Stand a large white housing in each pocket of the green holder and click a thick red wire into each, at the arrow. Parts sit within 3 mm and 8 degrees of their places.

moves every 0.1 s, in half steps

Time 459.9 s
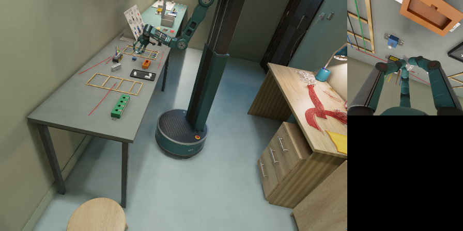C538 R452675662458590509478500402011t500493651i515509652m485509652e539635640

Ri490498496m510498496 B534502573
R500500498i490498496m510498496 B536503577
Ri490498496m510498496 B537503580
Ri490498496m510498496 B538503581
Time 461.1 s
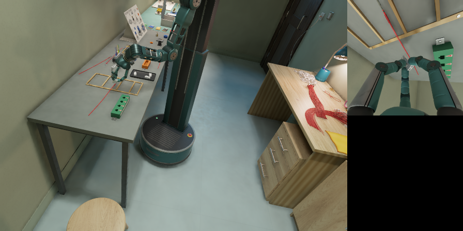C538 R437675542463590479549500413011t500493651i515509652m485509652e516635583

Ri490498496m510498496 B531503564
Ri490498496m510498496 B528502559
Ri490498496m510498496 B526502554
Ri490498496m510498496 B523502549
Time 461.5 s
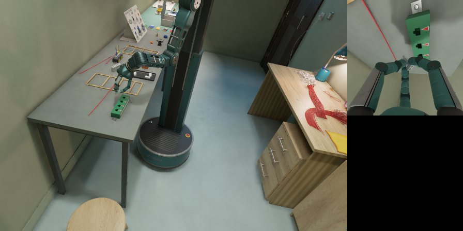C538 R447675512467590473564500423011t500493651i515509652m485509652e518635567

Ri490498496m510498496 B520502543
R500498502i490498496m510498496 B517502536
Ri490498496m510498496 B513501529
Ri490498496m510498496 B510501522
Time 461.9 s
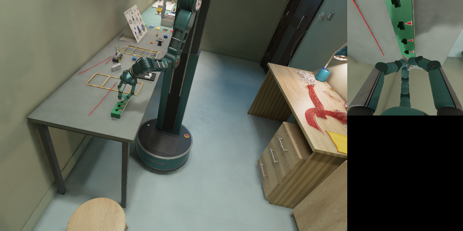C538 R455675497470590469571500430011t500493651i515509652m485509652e520635557

R500500504498500500500i490498496m510498496 B507501517
R498500504i490498496m510498496 B503501510
Ri490498496m510498496
Ri490498496m510498496
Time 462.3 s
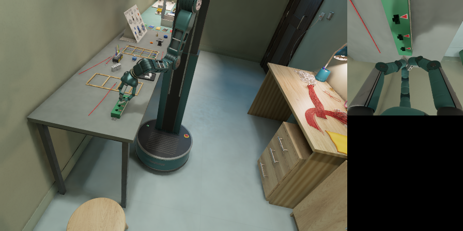C538 R456675494471590468573499431011t500493651i515509652m485509652e521635555

Ri490498496m510498496
Ri490498496m510498496
Ri490498496m510498496
Ri490498496m510498496
